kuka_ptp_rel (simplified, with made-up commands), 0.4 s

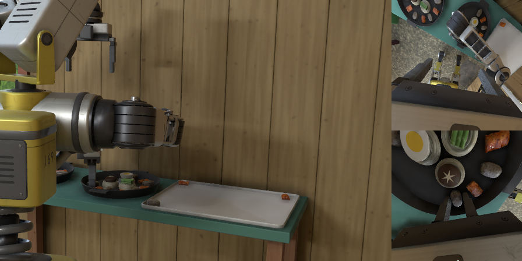R joints 79 10 -82 73 -102 93 -42, 495 -11 18, 0 0 -100, -97 -23 0, 29. L joints 132 0 -92 57 128 -110 64, 402 -31 372, 0 0 -100, 0 -100 0, 110. Torso joints 338. Base. Camera -944 -415 422, 99 6 -16, 7 -100 3

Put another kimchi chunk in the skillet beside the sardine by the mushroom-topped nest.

R: PTP_REL {A1 3.20, A2 1.83, A3 1.97, A4 1.64, A5 2.50, A6 3.39, A7 0.68}
